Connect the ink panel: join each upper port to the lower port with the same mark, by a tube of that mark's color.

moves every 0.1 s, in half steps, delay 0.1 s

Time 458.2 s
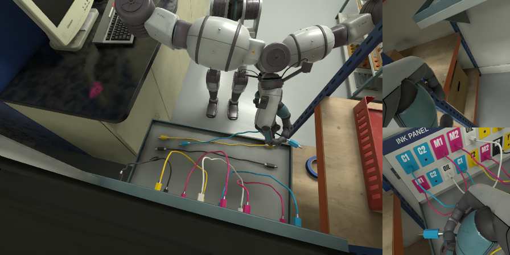C563 R568642311558569457427521435000t524553633i527569635m509556578e453588398 L576709379500600500464500593016t524468633i525416635m509446593e673616426

hold
hold
hold
hold
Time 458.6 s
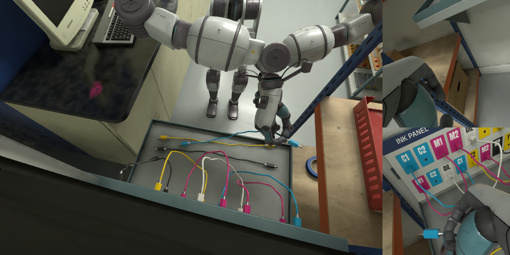C563 R568642311558569457427521435000t524553633i527569635m509556578e453588398 L576709379500600500464500593016t524468633i525416635m509446593e673616426

hold
hold
hold
hold
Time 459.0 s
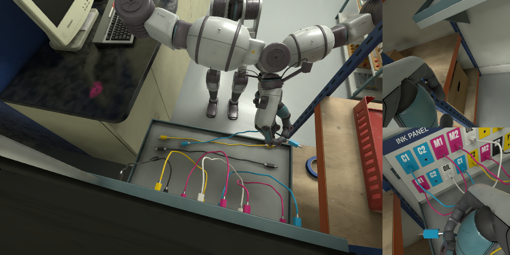C563 R568642311558569457427521435000t524553633i527569635m509556578e453588398 L576709379500600500464500593016t524468633i525416635m509446593e673616426

hold
R498502501501504498500
R496502501503510495500
R492504502506516490500e504534513
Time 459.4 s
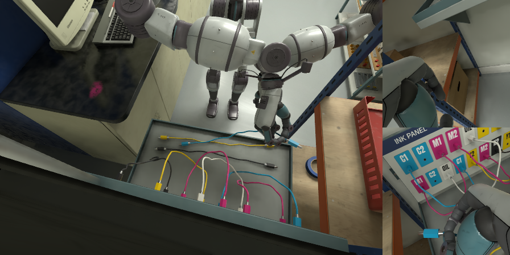C563 R568642311558569457426522436000t524553633i527569635m509556578e454588398 L576709379500600500464500593016t524468633i525416635m509446593e673616426

R489504505506522486500e507556525
R486510508507528481500e511572532
R486506508507530481500e516574535
R483510507509530481500e521574538
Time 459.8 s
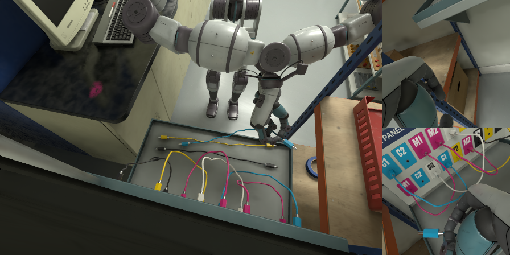C563 R565643312558565450420534451000t524553633i527569635m509556578e455598403 L576709379500600500464500593016t524468633i525416635m509446593e673616426

R485508504509532479500e525572539
R483508498509532479500e531568537
R481510493509532481500e534562534
R476508480507530481500e531542523
